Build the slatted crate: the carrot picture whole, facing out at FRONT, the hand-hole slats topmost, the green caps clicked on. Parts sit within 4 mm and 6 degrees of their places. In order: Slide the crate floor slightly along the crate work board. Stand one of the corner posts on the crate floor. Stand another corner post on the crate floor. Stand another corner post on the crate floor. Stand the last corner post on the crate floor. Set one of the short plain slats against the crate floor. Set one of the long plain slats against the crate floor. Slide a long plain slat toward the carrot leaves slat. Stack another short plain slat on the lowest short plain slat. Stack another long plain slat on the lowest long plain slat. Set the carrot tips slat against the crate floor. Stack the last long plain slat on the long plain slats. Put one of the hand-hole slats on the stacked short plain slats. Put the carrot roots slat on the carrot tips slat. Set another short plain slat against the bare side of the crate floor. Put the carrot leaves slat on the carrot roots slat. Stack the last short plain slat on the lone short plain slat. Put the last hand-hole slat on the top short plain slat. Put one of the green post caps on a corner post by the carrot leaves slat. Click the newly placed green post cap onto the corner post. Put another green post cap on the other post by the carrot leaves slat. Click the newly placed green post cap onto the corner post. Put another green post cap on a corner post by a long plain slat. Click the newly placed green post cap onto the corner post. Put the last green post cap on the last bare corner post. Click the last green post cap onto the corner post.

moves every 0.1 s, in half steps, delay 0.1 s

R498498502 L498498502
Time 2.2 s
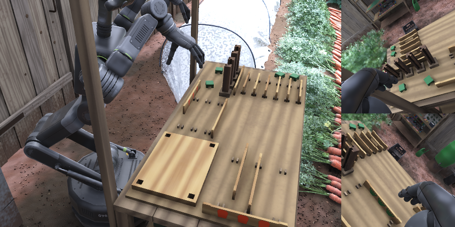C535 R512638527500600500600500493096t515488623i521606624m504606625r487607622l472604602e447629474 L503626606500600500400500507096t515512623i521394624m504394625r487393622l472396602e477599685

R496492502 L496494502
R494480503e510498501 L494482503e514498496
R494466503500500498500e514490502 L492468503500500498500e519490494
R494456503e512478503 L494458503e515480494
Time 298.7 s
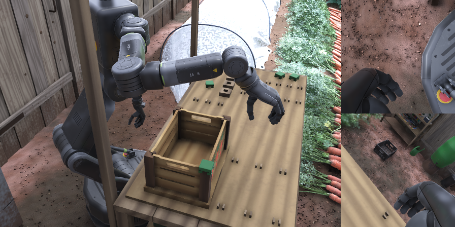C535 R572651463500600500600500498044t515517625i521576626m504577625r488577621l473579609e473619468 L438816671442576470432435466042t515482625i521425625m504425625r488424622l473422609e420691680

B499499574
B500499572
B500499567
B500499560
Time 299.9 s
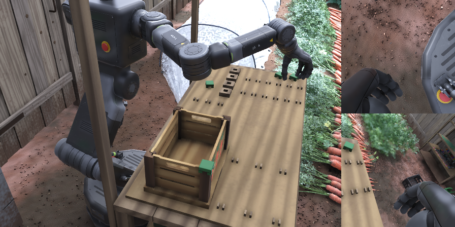C535 R612651525500600500593500536044t515517625i521576626m504577625r488577621l473579609e518619491 L409816666458576450450435443042t515482625i521425625m504425625r488424622l473422609e389691667

hold
hold
R506504517500498500500
R514510535500496500500
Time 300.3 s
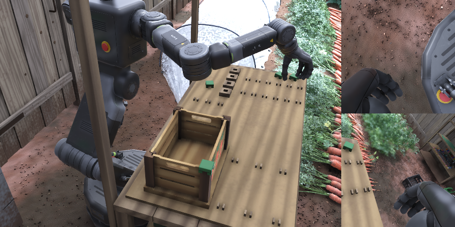C535 R613651525500600500593500536044t515517625i521576626m504577625r488577621l473579609e518619491 L409816666458576450450435443042t515482625i521425625m504425625r488424622l473422609e389691667

R522520556500492500500
R530530573500490500500
R540536592500488500500
R546542604498486500500
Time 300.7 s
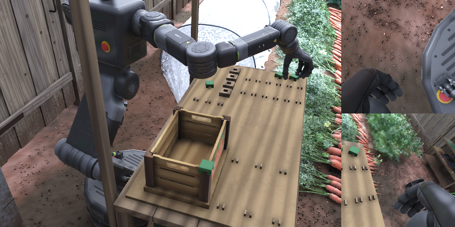C535 R617656535500600501591500541044t515517625i521576626m504577625r488577621l473579609e525619495 L409816666458576450450435443042t515482625i521425625m504425625r488424622l473422609e389691667

R546542608498486498500
R546542610500486498500
R546544610500484500500
R546544608500484500500
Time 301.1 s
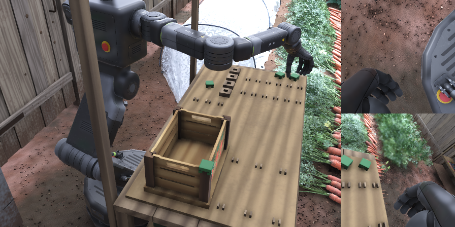C535 R628666558500600500586500551044t515517625i521576626m504577625r488577621l473579609e540618506 L409816666458576450450435443042t515482625i521425625m504425625r488424622l473422609e389691667

R546544610500486498500
R546544610500486498500
R546542608500486498500
R546540606500486498500e551512613
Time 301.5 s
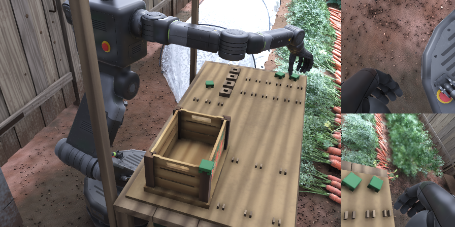C535 R638676581499600500580501561044t515517625i521576626m504577625r488577621l473579609e555618525 L409816666458576450450435443042t515482625i521425625m504425625r488424622l473422609e389691667

R540536592500486498500e537512611
R535526579502488498500
R522522554
R512514535500496498500
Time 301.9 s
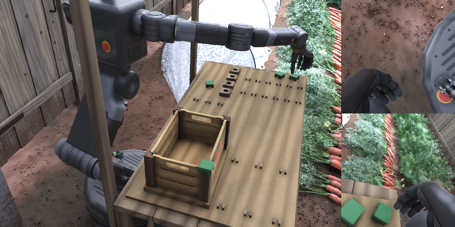C535 R648684602500600500573500568044t515517625i521576626m504577625r488577621l473579609e564622549 L409816666458576450450435443042t515482625i521425625m504425625r488424622l473422609e390691667

R506504517
hold
R498496498500500500500
hold
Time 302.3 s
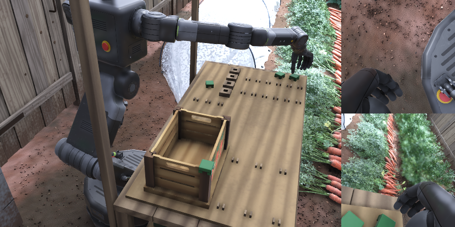C535 R650687606500600500572500570044t515517625i521576626m504577625r488577621l473579609e564624557 L409816666458576450450435443042t515482625i521425625m504425625r488424622l473422609e390691667

hold
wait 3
R498496498
hold
hold
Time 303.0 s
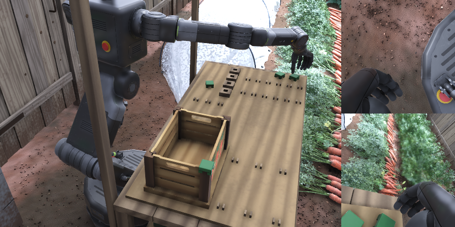C535 R650687606500600500572500570044t515517625i521576626m504577625r488577621l473579609e564624557 L409816666458576450450435443042t515482625i521425625m504425625r488424622l473422609e390691667

hold
R496514500
R496530500t500502500i500498500m500498501r500498500l500498500
R498536502t500506499i500497499m500499500
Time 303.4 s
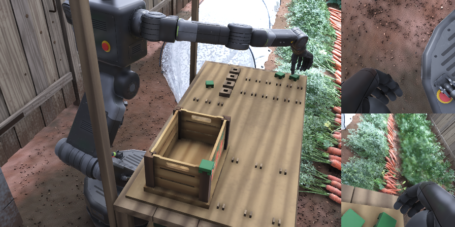C535 R650689606500600500572500570044t515517625i521576626m504577625r488577621l473579609e564625557 L409816666458576450450435443042t515482625i521425625m504425625r488424622l473422609e390691667

R498530502t500502500i500498500m500498500
R496518502
R498504498
hold
